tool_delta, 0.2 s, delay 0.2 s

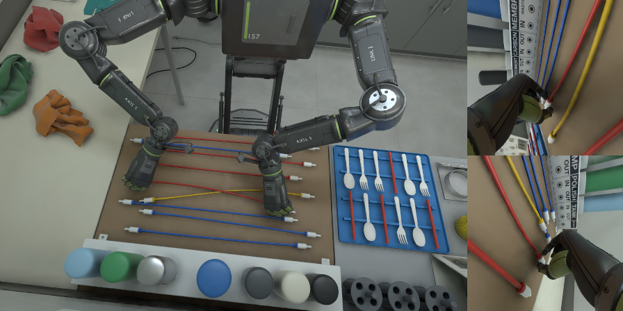R -292 792 253, -65 76 2, -4 0 -100, 9, tips 15 29 125, 15 64 125, 6 44 74, -10 40 66, -22 39 60. L 184 793 171, 61 77 -18, 30 -2 95, 9, tips 15 -30 124, 15 -64 125, 6 -44 75, -10 -40 66, -21 -39 60. Base. Camera 810, 3 92 40, 100 -3 0

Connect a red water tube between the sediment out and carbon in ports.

R504499505500500500499t500500499i500501500m500500500r500500500l500500500 L503499505500500500500t500500500i500500500m500500499r500500500l500500500 B500500500
